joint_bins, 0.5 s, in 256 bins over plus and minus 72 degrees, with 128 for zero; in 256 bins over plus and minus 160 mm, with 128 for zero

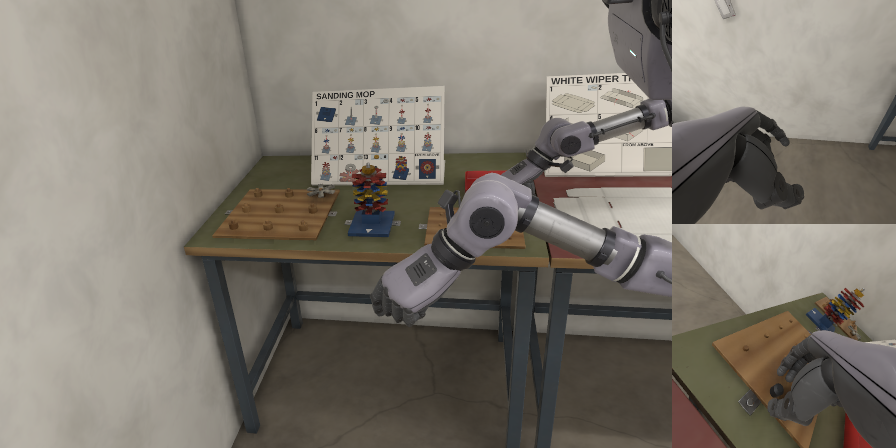R joints -47 18 122 18 -38 -9, 211 -305 814, -1 0 -100, 96 27 -1, 33, tips 15 23 125, 23 71 125, 5 71 125, -11 40 66, -27 38 59. L joints -12 10 126 4 -76 45, 421 295 960, 14 -33 -93, -85 -52 6, 36, tips 15 -11 124, 24 -82 126, 5 -43 74, -11 -40 66, -27 -38 59. Torso joints 553. Base. Camera 321 984 1494, 24 -85 -47, -97 -22 -10

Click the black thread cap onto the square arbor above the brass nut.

129 127 126 129 129 126 79 128 130 128 128 126 128 128 127 128 128 128 128 128 128 128 128 128 128 128 128 128 97 128 128 128 128 128 128 128 128 128 128 128 128 128 128 128 128 128 128 128
